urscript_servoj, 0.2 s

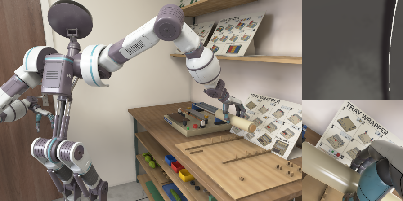R joints 60 126 -92 103 14 -14 114, 237 -932 981, 10 -14 -99, 59 -79 17, 52, tips 21 22 153, 34 94 154, 9 94 154. L joints -25 31 34 130 98 -102 -63, 154 340 845, -37 -28 -89, -25 95 -19, 93, tips 21 -1 153, 30 -115 154, 6 -115 154. Torso joints 496. Base. Camera -1045 -809 1397, 93 27 -24, 28 -96 -2
servoj([1.0523, 2.1968, -1.6097, 1.8060, 0.2520, -0.2480, 1.9980]) # right
rq_move(144) # right
set_thumb([0.021, 0.022, 0.153]) # right
set_index([0.034, 0.094, 0.154]) # right
set_middle([0.009, 0.094, 0.154]) # right
servoj([-0.4418, 0.5333, 0.5912, 2.2698, 1.7069, -1.7879, -1.0952]) # left
rq_move(56) # left
set_thumb([0.021, -0.001, 0.153]) # left
set_index([0.030, -0.115, 0.154]) # left
set_middle([0.006, -0.115, 0.154]) # left
set_torso([0.496])
set_base([0.000, 0.000, 0.0000])

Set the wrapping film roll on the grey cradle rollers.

servoj([1.1274, 2.1910, -1.5631, 1.8898, 0.2205, -0.4028, 1.9887]) # right
rq_move(175) # right
set_thumb([0.023, 0.046, 0.148]) # right
set_index([0.033, 0.082, 0.152]) # right
set_middle([0.008, 0.082, 0.151]) # right
servoj([-0.4409, 0.5337, 0.5902, 2.2683, 1.7069, -1.7879, -1.0951]) # left
set_thumb([0.022, -0.002, 0.153]) # left
set_base([0.000, 0.000, -0.0004])
